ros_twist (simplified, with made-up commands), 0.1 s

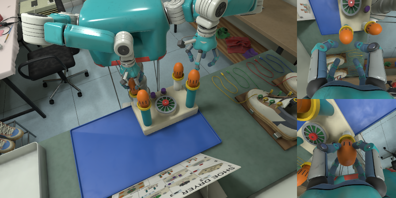R 359 22 1024, 0 0 -100, -88 -48 -1, 41, tips 0 -26 122, 27 0 122, 0 28 122, -27 0 121. L 396 300 1142, 0 0 -100, -53 -85 0, 54, tips 0 34 123, 34 0 123, 0 -34 123, -34 0 123. Base. Camera 917 101 1631, -61 -2 -80, 8 99 -9

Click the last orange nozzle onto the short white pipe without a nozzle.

right_twist: {linear: {x: -0.011, y: 0.005, z: 0.030}, angular: {x: 0.00, y: 0.00, z: 0.00}}
right_gripper: {position: 0.026}
right_thumb: {thumb_x: 0.000, thumb_y: 0.000, thumb_z: 0.000}
right_index: {index_x: 0.000, index_y: 0.000, index_z: 0.000}
right_middle: {middle_x: 0.000, middle_y: 0.000, middle_z: 0.000}
right_ring: {ring_x: 0.000, ring_y: 0.000, ring_z: 0.000}
left_twist: {linear: {x: 0.000, y: 0.000, z: 0.000}, angular: {x: 0.00, y: 0.00, z: 0.00}}
left_gripper: {position: 0.054}
left_thumb: {thumb_x: 0.000, thumb_y: 0.000, thumb_z: 0.000}
left_index: {index_x: 0.000, index_y: 0.000, index_z: 0.000}
left_middle: {middle_x: 0.000, middle_y: 0.000, middle_z: 0.000}
left_ring: {ring_x: 0.000, ring_y: 0.000, ring_z: 0.000}
cmd_vel: {linear: {x: 0.000, y: 0.000}, angular: {z: 0.00}}
